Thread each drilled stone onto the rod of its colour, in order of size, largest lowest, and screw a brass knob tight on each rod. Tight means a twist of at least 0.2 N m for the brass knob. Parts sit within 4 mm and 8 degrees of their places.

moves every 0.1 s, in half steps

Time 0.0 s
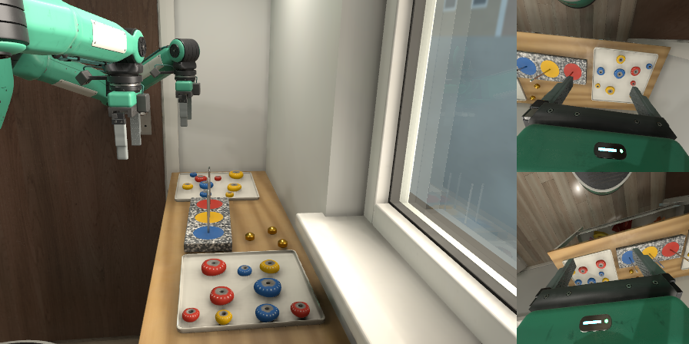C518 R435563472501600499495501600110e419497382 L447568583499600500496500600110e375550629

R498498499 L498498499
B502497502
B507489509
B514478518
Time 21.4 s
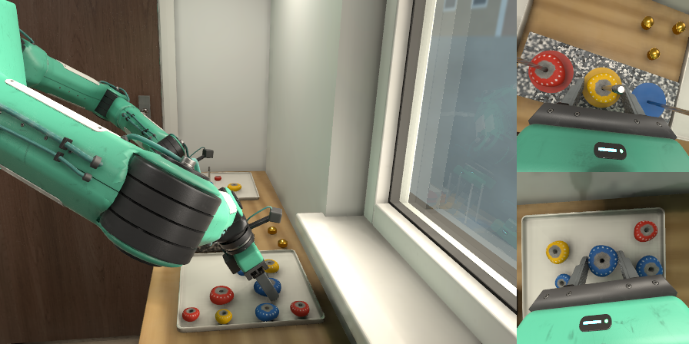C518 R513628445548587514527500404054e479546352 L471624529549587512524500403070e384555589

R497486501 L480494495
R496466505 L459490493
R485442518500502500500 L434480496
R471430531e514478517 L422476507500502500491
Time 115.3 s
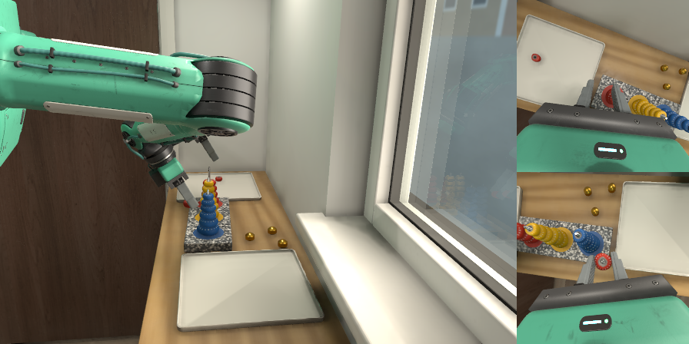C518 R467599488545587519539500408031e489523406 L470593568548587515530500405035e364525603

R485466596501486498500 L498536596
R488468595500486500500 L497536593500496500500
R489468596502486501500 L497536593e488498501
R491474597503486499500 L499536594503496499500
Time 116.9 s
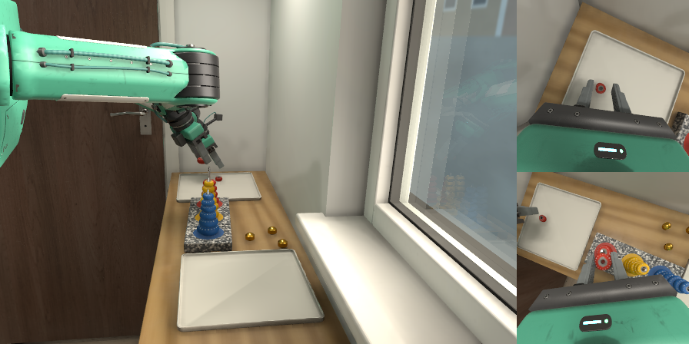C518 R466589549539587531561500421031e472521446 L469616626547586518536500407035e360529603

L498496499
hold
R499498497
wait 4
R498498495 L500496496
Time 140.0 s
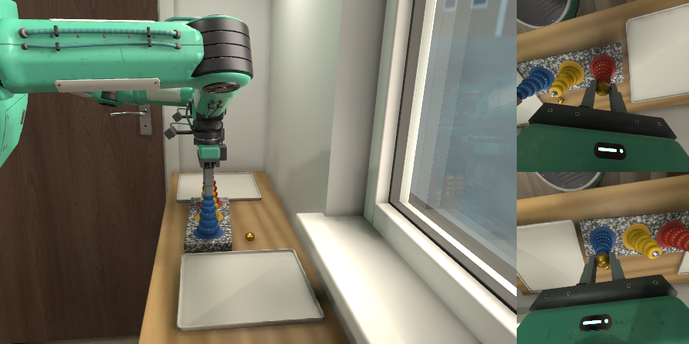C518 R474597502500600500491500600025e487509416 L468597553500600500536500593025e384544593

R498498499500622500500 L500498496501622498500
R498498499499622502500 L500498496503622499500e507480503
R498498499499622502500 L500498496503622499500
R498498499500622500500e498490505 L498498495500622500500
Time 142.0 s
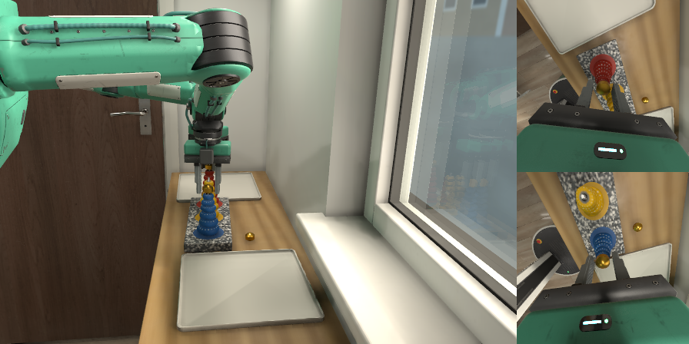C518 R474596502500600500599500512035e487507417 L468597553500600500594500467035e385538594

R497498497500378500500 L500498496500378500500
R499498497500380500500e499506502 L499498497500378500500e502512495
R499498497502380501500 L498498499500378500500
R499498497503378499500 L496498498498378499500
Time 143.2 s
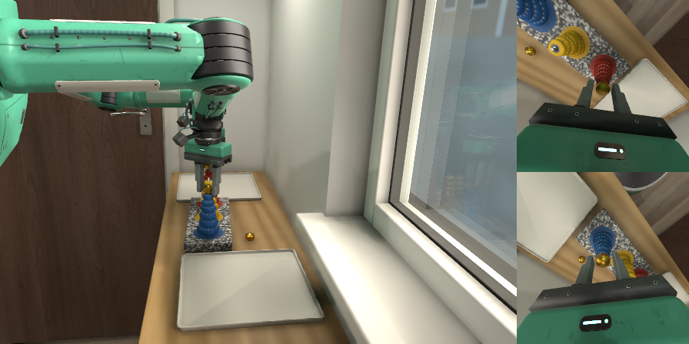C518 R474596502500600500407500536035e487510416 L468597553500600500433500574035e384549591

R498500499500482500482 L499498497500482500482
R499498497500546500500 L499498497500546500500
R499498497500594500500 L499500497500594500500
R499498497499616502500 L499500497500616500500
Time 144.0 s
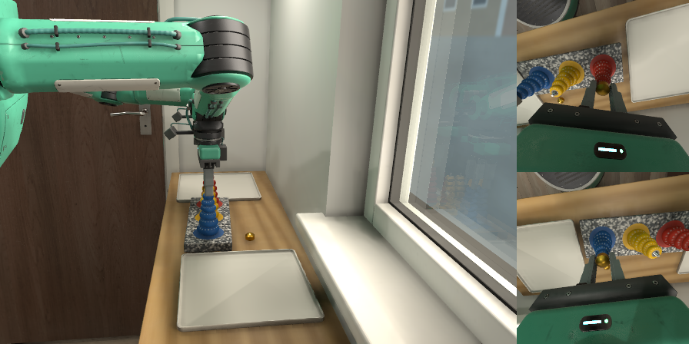C518 R474597502500600500480500598024e487509416 L468597553500600500526500597025e384544593

R496498498499622502500 L500498496500622500500
R498498499499622502500 L500498496501622498500
R498498499499622502500e498492504 L500498496501622498500
R498498499500622500500 L498498495501622498500
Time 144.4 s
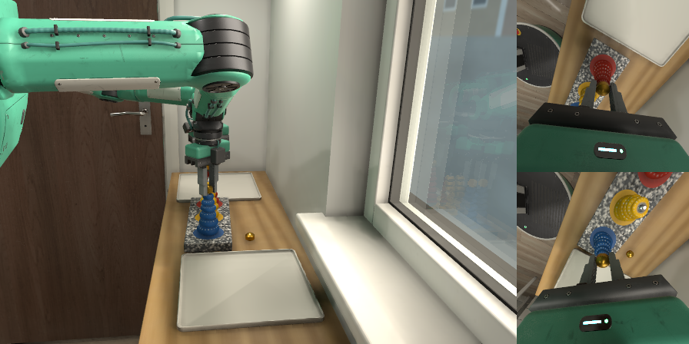C518 R474597502500600500564500577024e487508416 L468597553500600500591500541025e385541594

R498498499500622500500 L498498495501622498500e505484502
R498498499500622500500 L498498495501622498500
R498498499499620502500 L498498495501622498500
R500498500499622502500 L498498495500624500500
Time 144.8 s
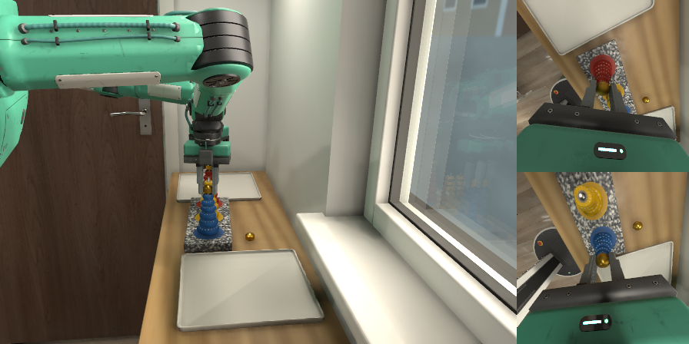C518 R474597502500600500599500488024e487507417 L468597553500600500584500445025e385538594

R500498500499622502500 L496498494500622500500e508482501
R500498500500622500500e498490505 L495498496500622500500
R500498500500614500500 L495498496500614500500
R501498498500572500500 L495498496500574500500
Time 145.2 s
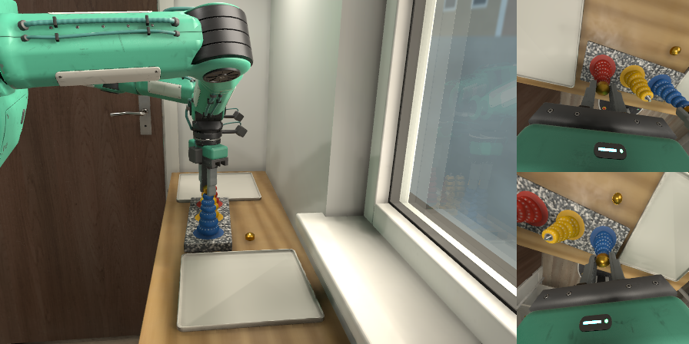C518 R474597502500600500555500416024e486505418 L468597553500600500512500401025e386534595

R501498498500528500500
hold
hold
R502496496500450500511 L497498497500450500510
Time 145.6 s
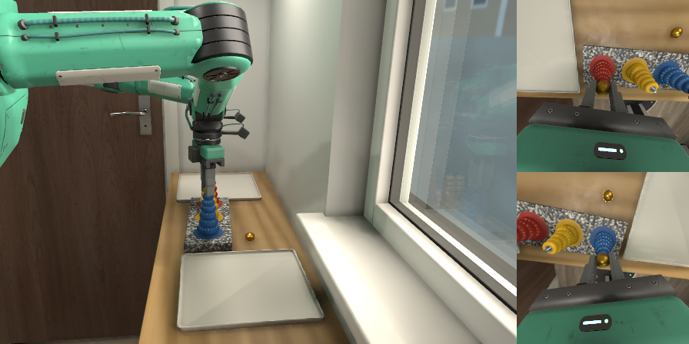C518 R474597502500600500544500410024e486505418 L468597553500600500500500400025e386534595

R500496496501400498500 L498496495500400500500
R500496496501378498500 L500496496500380500500
R500498496500376500500 L502496496500378500500
R502498496502378501500e501508498 L498498499500378500500e504510495
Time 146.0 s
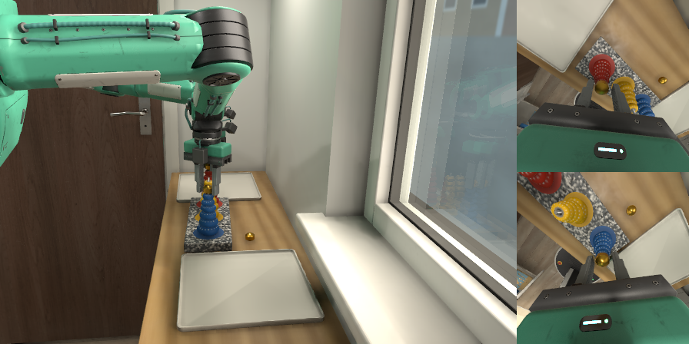C518 R474596502500600500595500468035e487507417 L468597553500600500571500429035e386537594

R499498497502378501500 L498498499500378500500
R496498498503378499500 L498498499500378500500
R496498498503380499500 L499498497499378502500
R499498497501378498500 L499498497499378502500
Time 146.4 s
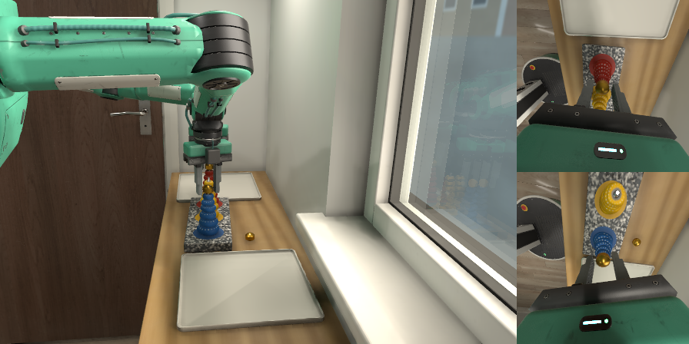C518 R474596502500600501584500554035e487508416 L468597553500600500599500511035e385540594

R500500496501378498500 L499498497500380500500e500514496
R499498497500378500500 L497498497500380500500
R499498497500378500500 L499496497500378500500
R498498499503378499500e499504502 L499498497500378500500e503516493
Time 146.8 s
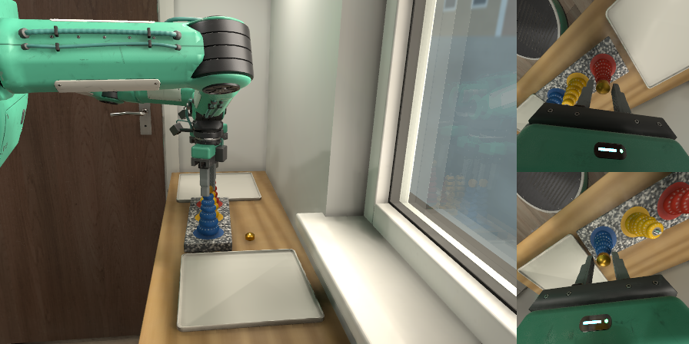C518 R474596502500600500522500598035e487510416 L468597553500600500564500577035e385543593

R499498497503378499500 L499500497500378500500
R499498497501378498500 L499498497500378500500
R499498497500378500500 L497498497500378500500
R498498499500380500500 L499496497500378500500e501516494
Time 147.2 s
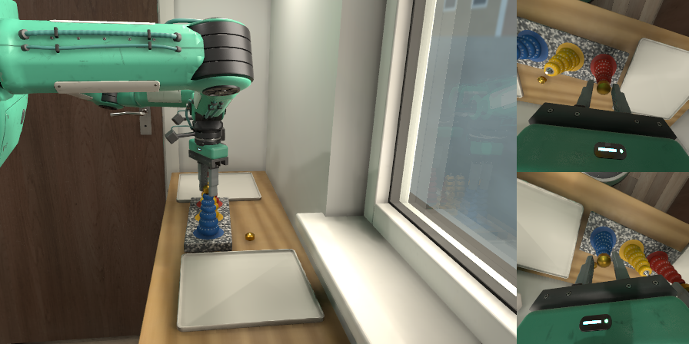C518 R474596502500600500438500578035e487511415 L468597553500600500480500598035e384547591

R499500497501388498500 L499498497500386500500
R497500497501428498500 L498498499500428500500
R497498497500482500482 L499498497500482500482
R499498497500546500500 L499498497500546500500
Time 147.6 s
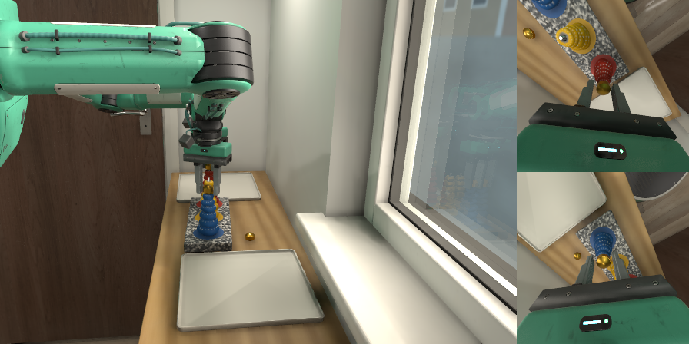C518 R474597502500600500404500527035e487511415 L468597553499600500425499567026e384549591

R499498497500594500500e499496508 L500500496501594498500
R499500497499616502500 L500500496501618498500
R499498497499620502500 L500500496500622500500
R502500496500622500500 L500500496500622500500
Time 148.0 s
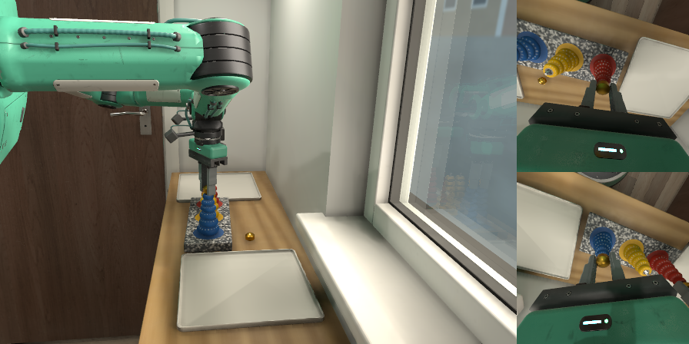C518 R474596502500600500440500580025e487510415 L468597553500600500481500598025e384546592

R502500496500622500500e499496502 L500498496500622500490
R502500496499622502500 L500498496500622500500
R501500494499622502500 L500498496500622500500e506480505
R501500494498622499500 L500498496500622500500
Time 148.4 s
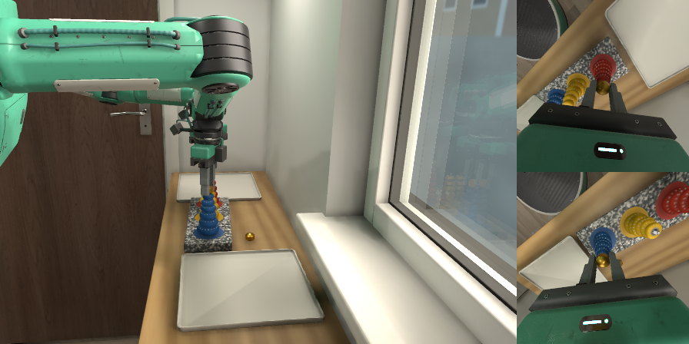C518 R474596502499600501535500594025e487510416 L468597553500600500573500569025e385542593

R501500494498622499500e498490504 L500498496501622498500
R501500494497622501500 L500498496501622498500
R501500494497622501500 L500498496501622498500
R501500494497622501500 L502498496501622498500
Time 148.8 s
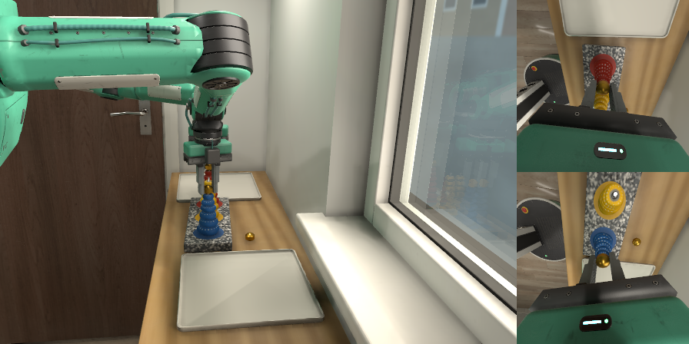C518 R474596502500600500595500532025e487508416 L468597553499600500599501487025e385539594

R501500494499622502500 L502498496501622498500
R501500494499622502500e498492505 L502498496501622498500e505482502
R499500493497622501500 L502498496501622498500
R499500493497622501500 L502498496501622498500
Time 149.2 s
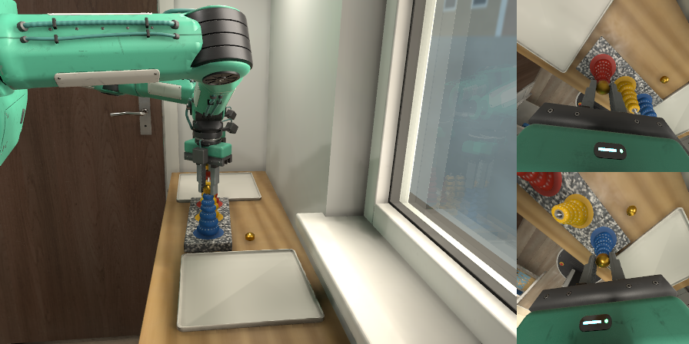C518 R474597502500600501590501456025e487506417 L468597553499600500561500421025e386536595

R499500493497614501500 L502498496501614498500
R500500496500570500500 L502498496501572498500
R500498496500518500510 L502498496499518497510
R500498496500456500500 L502498496499454497500
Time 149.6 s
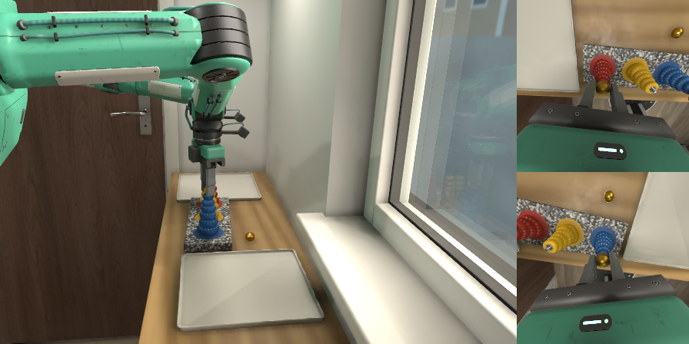C518 R474597502500600501546501411025e487505417 L468597553499600500501500400029e386535595

R501498494500406500500 L499496497500406500500e501506498
R497498497501384498500 L499496497500384500500
R496498498501380498500 L499496497500380500500
R498498499501378498500e500506500 L496498498500378500500
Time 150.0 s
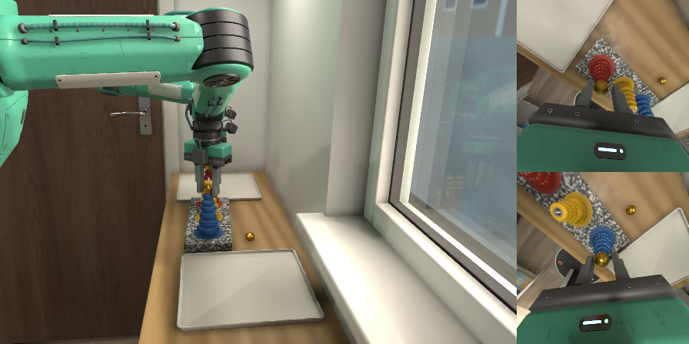C518 R474597502500600500595500468035e487507416 L468597553500600500571500430035e386537594

R499498497502378501500 L498498499500378500500
R499498497502378501500 L499498497500378500500e502510496
R499498497501378498500 L499498497500378500500
R499498497501378498500 L499498497499378502500
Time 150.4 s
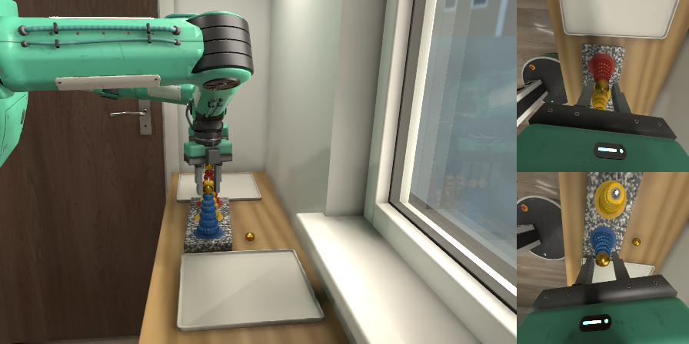C518 R474596502500600500590500544035e487508416 L468597553500600500600500500035e385539594

R497498497500378500500 L498498499499378502500
R499498497500380500500 L499498497500380500500
R499498497503378499500e500504500 L499498497500378500500e502514495
R499498497503378499500 L497498497500378500500
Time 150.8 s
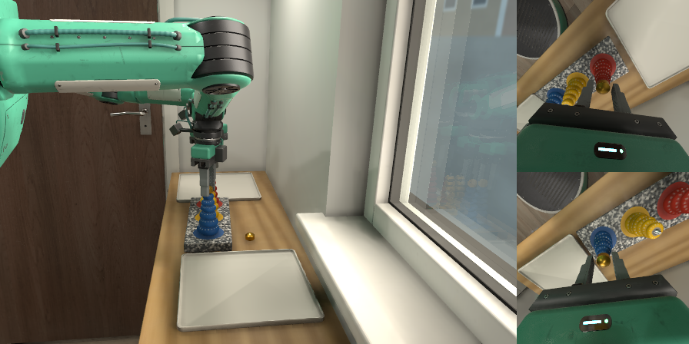C518 R474596502500600500512500599035e487510416 L468597553500600500554500584035e385543593

R499498497501378498500 L499498497500378500500
R499498497500378500500 L499498497500378500500
R498498499500378500500 L499498497500378500500e501516492
R499500497500378500500 L499498497498378499500
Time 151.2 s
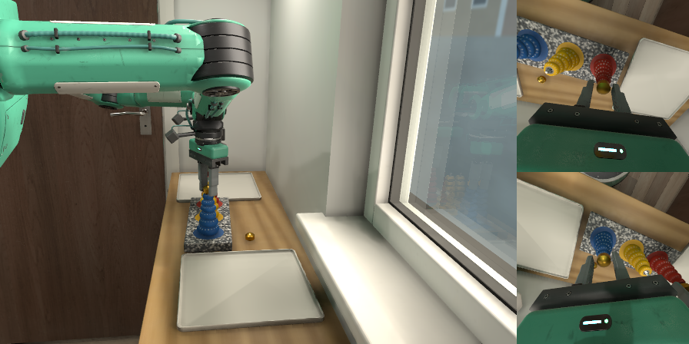C518 R474596502500600500438500579035e487511415 L468597553500600500479500598035e384547592

R497500497501386498500 L499498497498388499500
R497498497501428498500 L496498498500428500500
R499496497500472500500
L499498497500496500500
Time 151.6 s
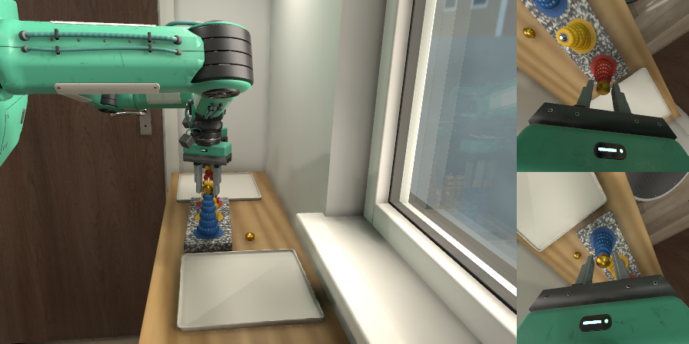C518 R474596502500600500403500524035e487511415 L468597553500600500424500565035e384549591

hold
R498500499500510500482 L499498497500508500482
R498500499500550500500 L499498497500550500500
R501500498500594500500e499496502 L499498497500594500500e506482505
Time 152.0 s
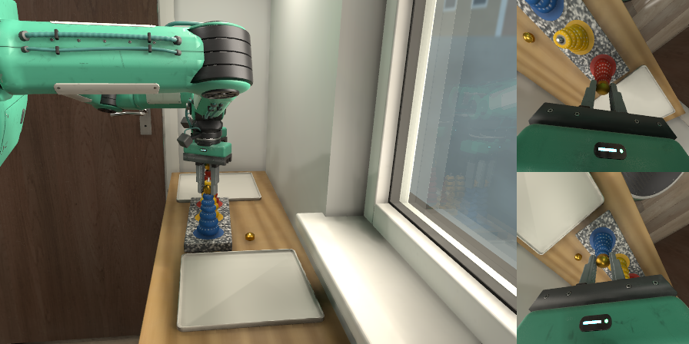C518 R474596502500600500407500538025e487512415 L468597553500600500434500575025e384549591

R501500498500618500500 L500498496500618500500
R502500496500622500500 L500498496501622498500
R502498496500622500490 L500498496501622498500
R502498496500622500500e499492502 L500498496500622500490
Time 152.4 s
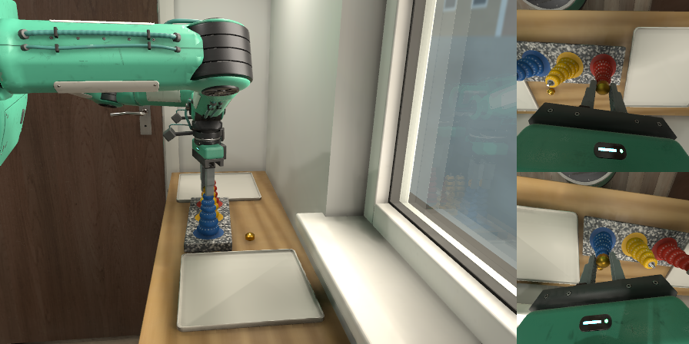C518 R473596502500600500469500595025e487511415 L468597553500600500515500599025e384545592

R502498496500622500500 L500496496502622501500
R502498495500624500500 L500496496503624499500e507482503
R502498495499624502500 L500496496501622498500
R502498495497622501500 L500496496501622498500
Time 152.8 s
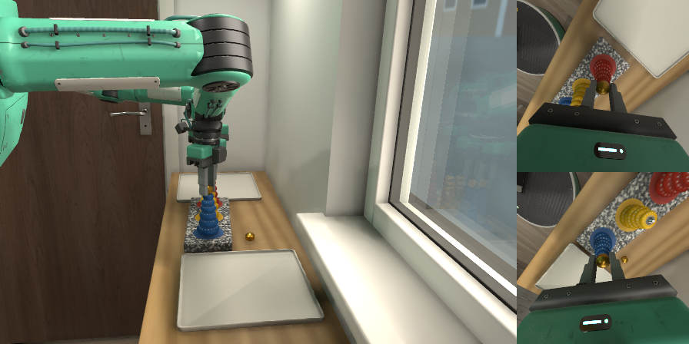C518 R474597502500600501555500584025e487509416 L468597553499600500586501551025e385541593

R503498493497622501500 L500496496501622498500
R501498492498622499500e498490505 L500496496501622498500e505484502
R501498492498622499500 L502496496501622498500
R501498494497622501500 L502496496501622498500
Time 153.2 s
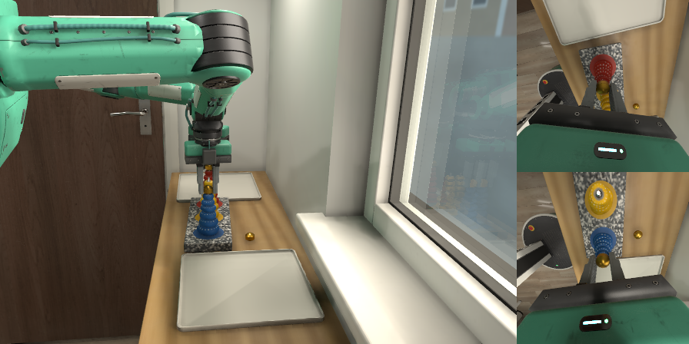C518 R474597502500600501599500511024e487507416 L468597553499600500594501465025e386538594

R501498494497624501500 L502496496501622498500
R500496496499622502500 L502496496501622498500e505484502
R500496496500622500500e498488505 L502496496501622498500
R500496496500614500500 L502496496501614498500
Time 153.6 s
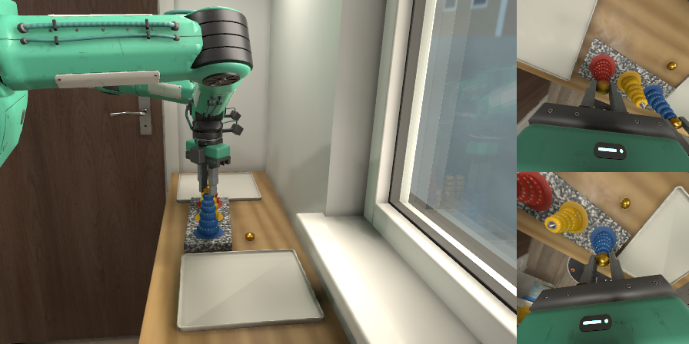C518 R474597502500600501578501438024e487506417 L468597553499600500542500409025e386535595

R500496496498572499500 L502496496501572498500
R500496496498518499511 L500496496499518497510
R500496496500456500500 L500496496499454497500
R500496496500406500500 L500496496500406500500
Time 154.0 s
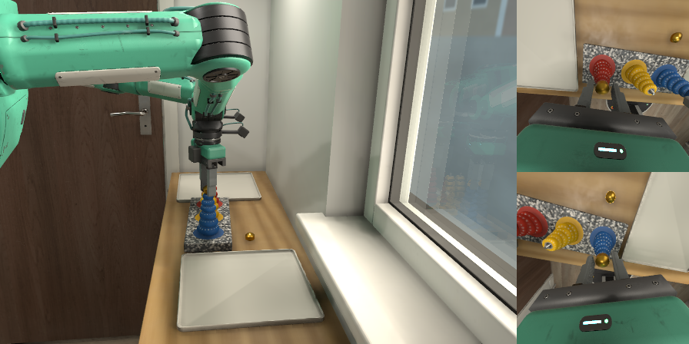C518 R474596502500600501556500417035e487505417 L468597553500600500514500401035e386535595

R498500495500382500500 L499498497500384500500e504510495
R499500497501380498500 L500498500500380500500
R498498499501380498500 L498498499500378500500
R498498499501378498500e500504500 L496498498500378500500
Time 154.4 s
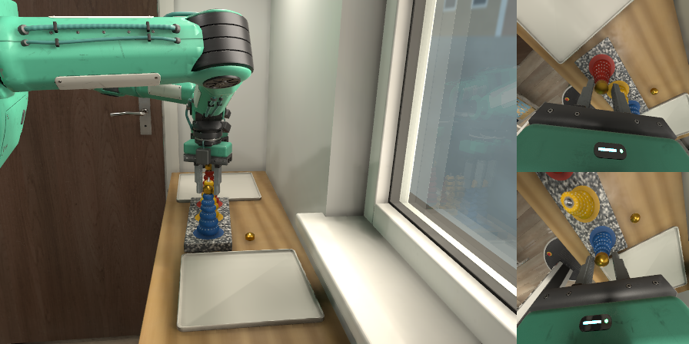C518 R474596502500600500599500490035e487508416 L468597553500600500585500447035e386538594

R499498497502378501500 L499498497500378500500
R499498497502378501500 L499498497500378500500
R499500497500378500500 L499498497500378500500e502514495
R499498497501378498500 L499496497500378500500
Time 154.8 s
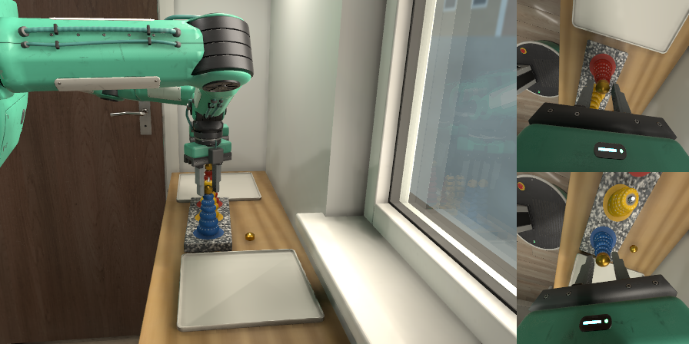C518 R474597502500600500570500571035e487509416 L468597553500600500595500532035e385541594

R499498497501378498500 L499498497498378499500
R499498497503378499500 L499500497498378499500e502514495
R499498497502378501500 L499498497499378502500
R497498497500378500500e499504502 L499496497499378502500
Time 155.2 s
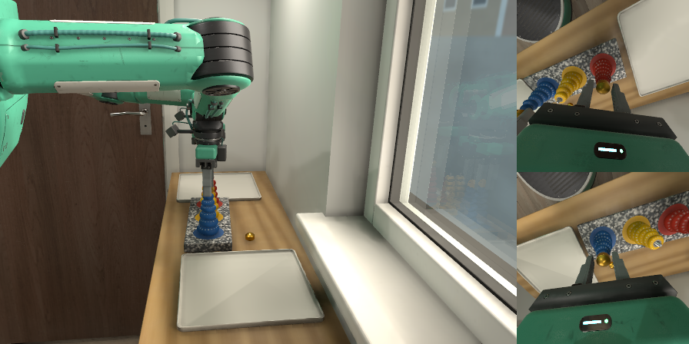C518 R474596502500600500489500599035e487510415 L468597553500600500534500594035e385543593

R497498497501380498500 L497498497500380500500
R498498499501380498500 L498498499500380500500
R499500497500378500500 L497500497500378500500
R499498497500386500500 L499498497500386500500
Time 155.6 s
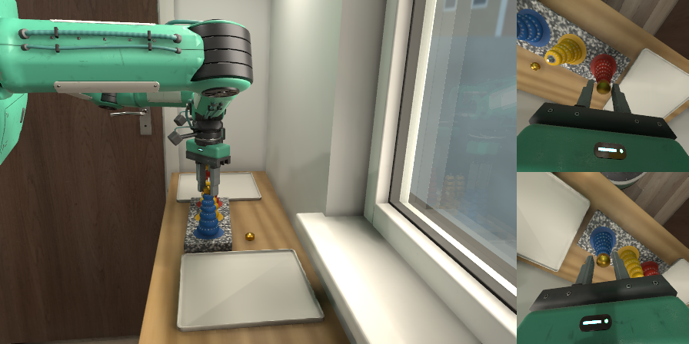C518 R474596502500600500423500563035e487511415 L468597553500600500459500591035e384548591

R499498497502430501500 L499498497500428500500
R499498497501482498482 L499498497500482500482
R499498497500544500500e498496504 L499496497500546500500e506488505
R498498499500592500500 L499496497501594498500
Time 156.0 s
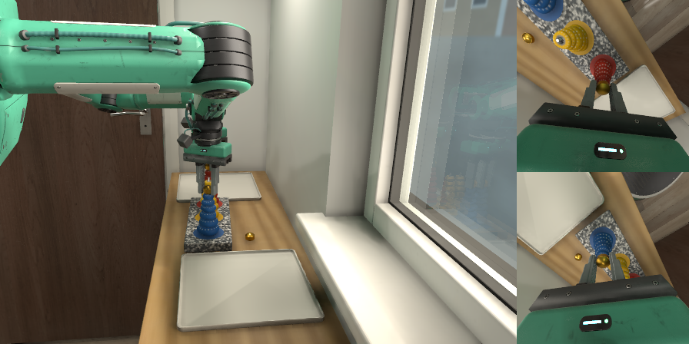C518 R474597502500600500407500538024e487511415 L468597553500600500434500575025e384548591

R501496498500618500500 L502496496501616498500
R501496498500624500500 L500496496500622500500
R502496496500624500500 L500496496500622500500
R502496496499624502490e498494504 L500496496501622498490e506478505
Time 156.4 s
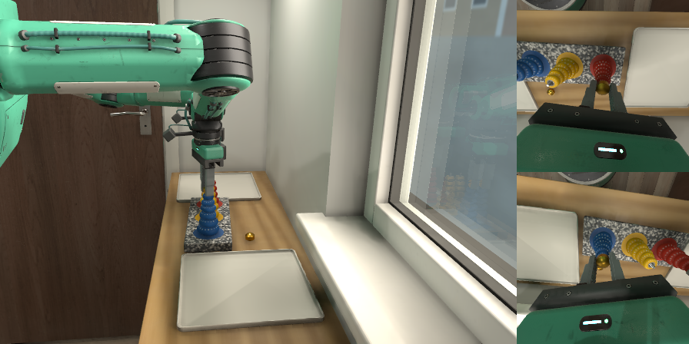C518 R473597502500600500469500595024e487511415 L468597553500600500514500599025e384545592

R502496496499624502500 L500496496501624498500
R502496495500624500500 L500496496501624498500
R502496495498624499500 L500496496503622499500
R503496493497624501500 L500496496503622499500
